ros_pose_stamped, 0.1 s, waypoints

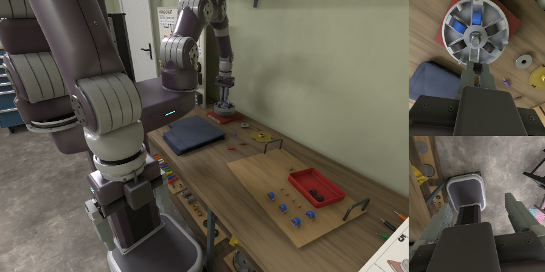R 375 -170 236, 0 0 -100, 0 -100 0, 94. L -92 610 138, 0 0 -100, 97 24 0, 14. Base. Camera 627 -252 555, -61 60 -51, 70 72 1
right_pose: {position: {x: 0.3750, y: -0.1703, z: 0.2361}, orientation: {x: 1.000, y: 0.000, z: 0.000, w: 0.001}}
right_gripper: {position: 0.0940}
left_pose: {position: {x: -0.0923, y: 0.6102, z: 0.1385}, orientation: {x: -0.616, y: -0.787, z: -0.001, w: 0.001}}
left_gripper: {position: 0.0137}
base: {forward: 0.0000, left: 0.0000, turn_left: 0.000}

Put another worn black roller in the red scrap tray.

right_pose: {position: {x: 0.3760, y: -0.1700, z: 0.2359}, orientation: {x: 1.000, y: 0.000, z: 0.000, w: 0.000}}
left_pose: {position: {x: -0.0700, y: 0.5982, z: 0.1457}, orientation: {x: -0.653, y: -0.757, z: 0.003, w: -0.002}}
left_gripper: {position: 0.0000}
base: {forward: 0.0001, left: -0.0003, turn_left: 0.000}
